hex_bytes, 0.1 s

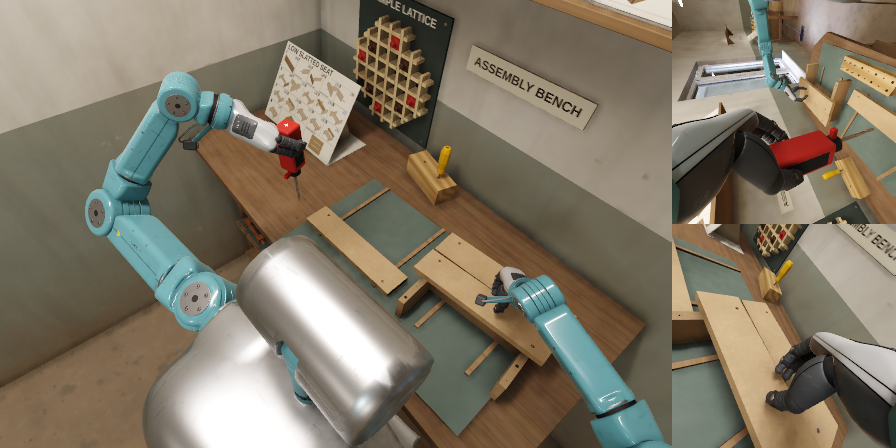R 374 808 446, 0 100 1, 32 -1 95, 28, tips 15 25 125, 24 68 125, 6 68 126. L -99 508 648, 50 62 61, -77 0 64, 36, tips 16 -21 124, 24 -72 126, 6 -71 125. Base. Camera 959, 0 77 64, 100 0 0

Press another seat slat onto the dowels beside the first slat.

6FE7937FC800800800B59800800800800800800800800800800800800800800800C9B800800800800800800800800800800800800
